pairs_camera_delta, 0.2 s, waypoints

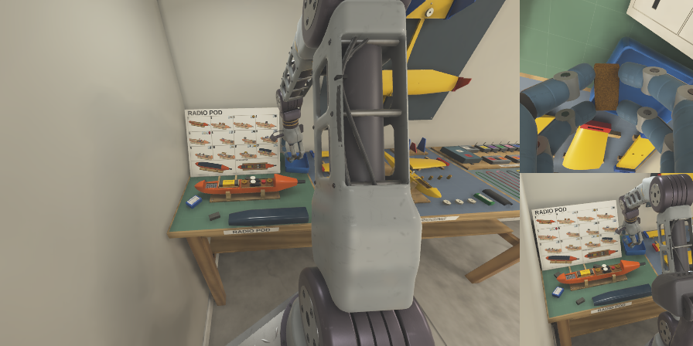R 144 -73 763, 17 74 66, -39 -56 73, 18, tips 18 -16 146, 18 18 146, -18 17 146, -18 -17 146. Base. Head -30 38. Camera 1368, 0 -79 -61

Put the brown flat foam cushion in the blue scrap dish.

position x=+40 y=-15 z=+52 rotation rx=-0.1 ry=+1.1 rz=+1.4 grip=-15 thumb thumb_x=+0 thumb_y=+3 thumb_z=-1 index index_x=+0 index_y=-4 index_z=-1 middle middle_x=+0 middle_y=-5 middle_z=-2 ring ring_x=+0 ring_y=+4 ring_z=-1 | base forward=+0 left=+0 turn_left=+0.0 | head pan=+0.3 tilt=+0.0
